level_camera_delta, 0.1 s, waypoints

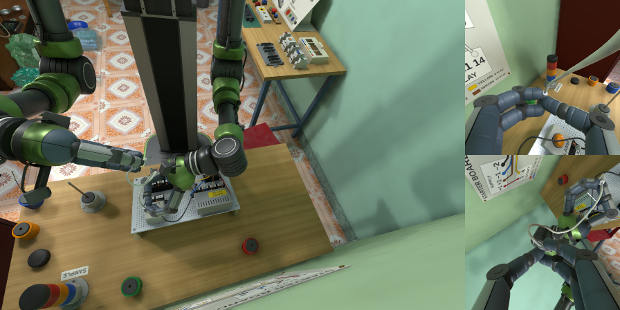R -127 355 183, 84 52 11, -52 76 38, 0, tips 0 -6 144, 12 10 147, -12 1 143. L -134 534 150, -61 41 -68, -71 10 70, 0, tips 0 7 129, 12 -8 132, -12 -4 129. Base. Camera 801, 12 86 51, 99 -13 0

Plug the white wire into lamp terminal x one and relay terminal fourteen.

R501497498501500499500t500512495i500481491m500493496 L498502500501500501501t500496498i500506497m500500500 B500500500
